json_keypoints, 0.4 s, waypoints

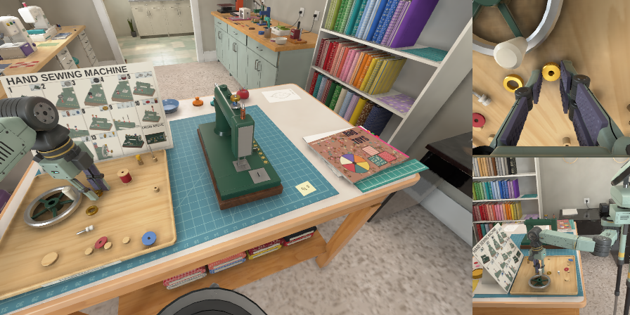R 683 257 31, -3 -7 -100, 92 -40 0, 24. Base. Head -17 43. Camera 235 -25 481, 70 -22 -68, -30 -96 0
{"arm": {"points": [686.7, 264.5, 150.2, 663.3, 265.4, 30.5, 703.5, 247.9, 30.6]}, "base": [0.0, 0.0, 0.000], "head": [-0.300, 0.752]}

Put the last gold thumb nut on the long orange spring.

{"arm": {"points": [670.5, 153.5, 246.7, 649.2, 152.9, 126.9, 684.7, 134.4, 127.4]}, "base": [-0.2, 0.0, 0.000]}
